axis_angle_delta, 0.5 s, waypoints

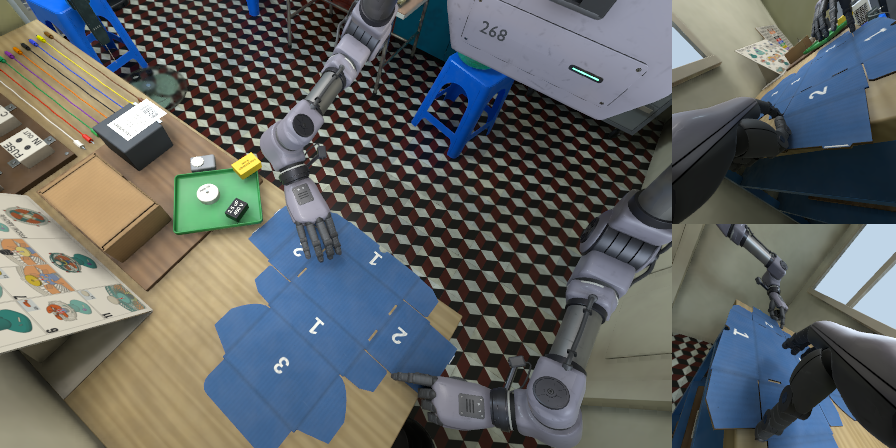R 293 -172 836, 18 36 -91, 42 81 41, 96, tips 15 -17 121, 26 105 124, 5 106 125, -16 106 122, -40 102 103. L 418 179 785, 16 -30 -94, -44 83 -34, 0, tips 33 -79 94, 27 -112 119, 5 -40 64, -11 -37 59, -27 -36 55. Base. Camera 543 1 1506, -39 -22 -89, -59 80 6

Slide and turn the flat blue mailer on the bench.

right position: 3.4 4.0 -0.1; rotation: 0.82 -0.58 0.06 0.7; gripper: 8.9; thumb: -0.2 1.1 0.4; index: 0.0 0.0 0.0; ring: 0.0 0.0 0.0
left position: -4.6 6.8 0.0; rotation: 0.79 0.25 -0.56 0.3; thumb: 0.0 0.1 0.1; index: 0.0 0.3 -0.1; middle: 0.0 0.0 0.0; ring: 0.0 0.0 0.0; little: 0.0 0.0 0.0
base: 0.0 0.0 0.0
